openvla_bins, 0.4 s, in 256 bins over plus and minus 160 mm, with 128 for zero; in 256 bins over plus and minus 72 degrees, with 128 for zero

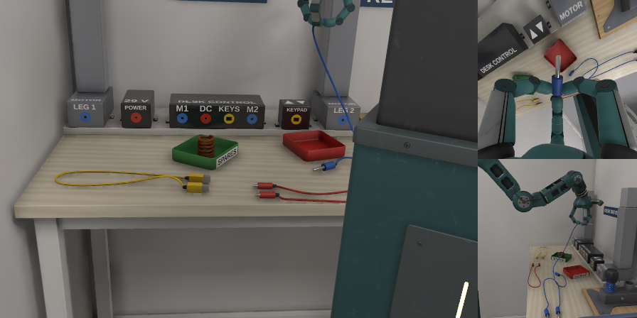R 174 -280 1054, -5 93 37, 59 33 -74, 14, tips 0 -17 136, 13 7 136, -13 7 133. Base. Camera 1189, 4 -92 -38

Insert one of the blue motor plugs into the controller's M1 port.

126 122 134 127 134 131 0 128 128 128 128 128 128 128 128 128 128 128 128
